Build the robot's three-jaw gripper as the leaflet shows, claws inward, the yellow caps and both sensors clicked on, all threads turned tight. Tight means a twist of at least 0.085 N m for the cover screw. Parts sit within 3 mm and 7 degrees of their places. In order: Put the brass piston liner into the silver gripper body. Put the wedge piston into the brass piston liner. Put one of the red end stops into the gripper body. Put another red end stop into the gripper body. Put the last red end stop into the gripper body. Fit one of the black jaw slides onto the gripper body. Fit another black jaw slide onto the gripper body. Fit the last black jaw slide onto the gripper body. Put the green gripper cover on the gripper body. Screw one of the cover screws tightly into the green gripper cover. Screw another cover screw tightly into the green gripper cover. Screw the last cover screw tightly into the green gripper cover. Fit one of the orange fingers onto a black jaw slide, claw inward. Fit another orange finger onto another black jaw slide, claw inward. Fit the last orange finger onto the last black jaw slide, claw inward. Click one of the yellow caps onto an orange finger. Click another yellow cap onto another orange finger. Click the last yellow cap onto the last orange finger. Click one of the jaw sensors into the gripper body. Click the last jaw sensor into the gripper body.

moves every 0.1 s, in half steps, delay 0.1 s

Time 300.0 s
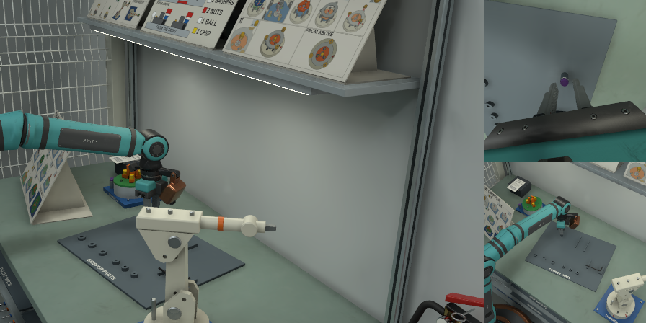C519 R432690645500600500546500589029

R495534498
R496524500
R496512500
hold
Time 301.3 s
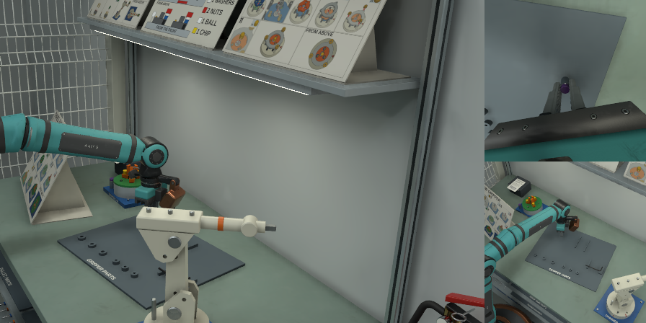C519 R432695645500600500546500589016

R482444530500510500500
R463448564500524500500
R444464600500542500500
R430482623500560500500
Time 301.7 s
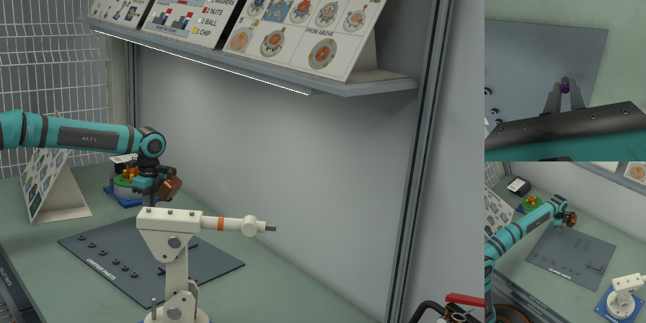C519 R427688654500600500555500583016

R425490636500572500500
R422494642502580499500
R423498641501580501500
R423500638502574501500
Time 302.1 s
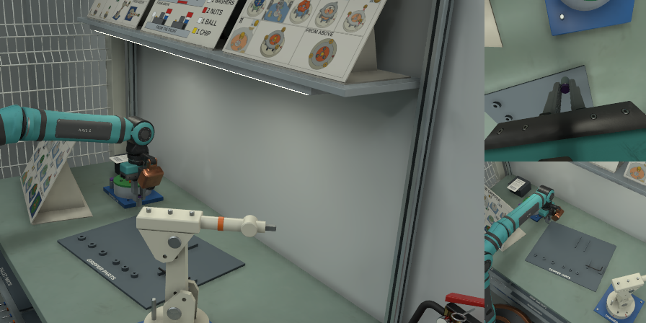C519 R415687676500600499585500553016

R433504621502560501500
R445512596500542500500
R463516563502526501500
R481516534
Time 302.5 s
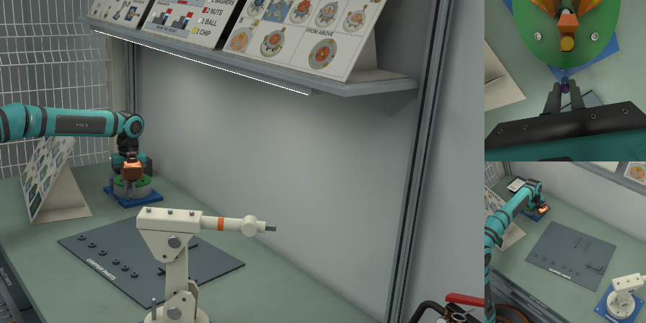C519 R405688694500600499596500526016

hold
hold
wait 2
R499504498
R500508498
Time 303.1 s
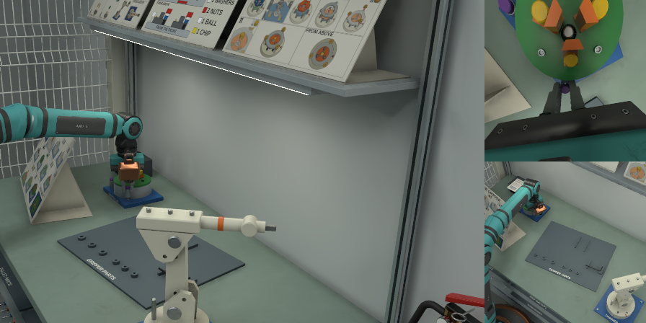C519 R405690696500600500597500524016

R500512498
R500512498
hold
R498504500
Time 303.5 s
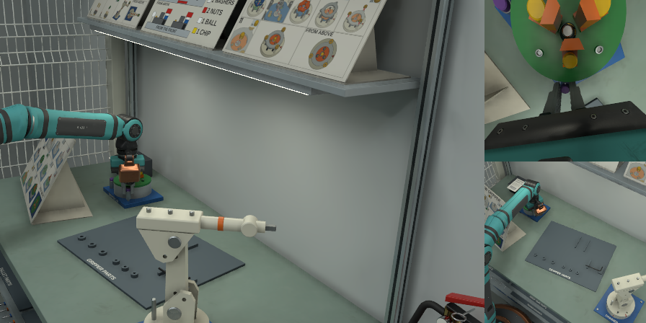C519 R405692695500600500597500524016

hold
hold
R498502500502500500500
R498506500504500499500
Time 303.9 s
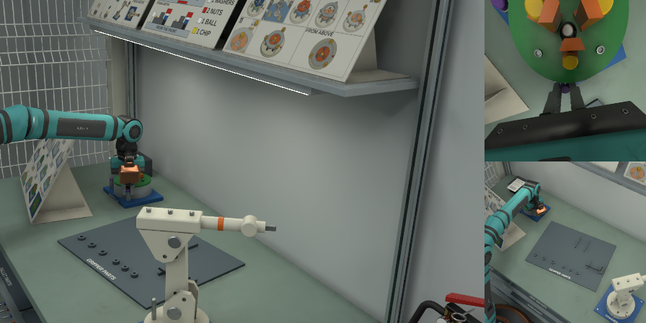C519 R405692695500600500597500524016

R498510500
R498512500
R498516500502500500500
R498520500
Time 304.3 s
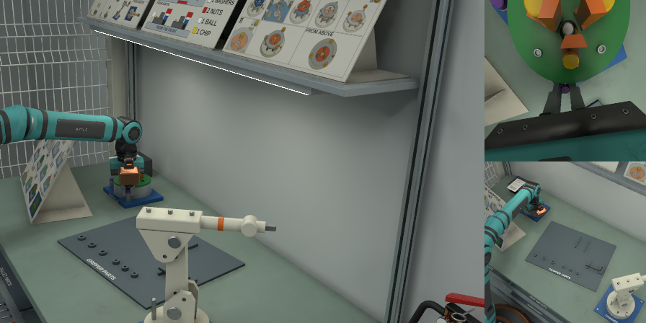C519 R405693695500600502597499524017

R498520500
hold
hold
R498512500
